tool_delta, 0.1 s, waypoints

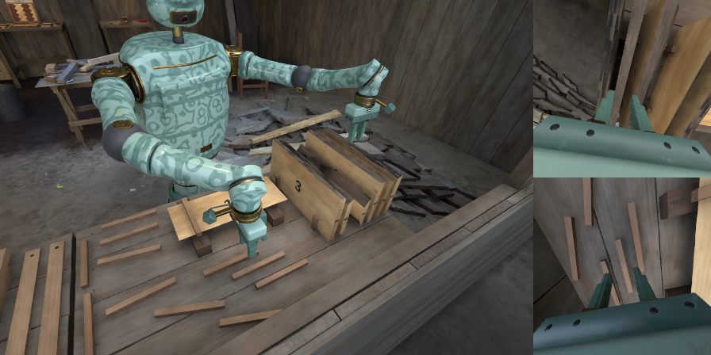R -30 549 414, 0 100 0, -48 0 88, 38. L 324 427 793, 0 100 -2, -88 -1 -48, 28. Base. Camera 671, 2 61 79, 100 -3 0

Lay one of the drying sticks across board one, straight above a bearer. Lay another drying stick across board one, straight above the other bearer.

R500500501501500499500 L500500500500500500495 B500500501
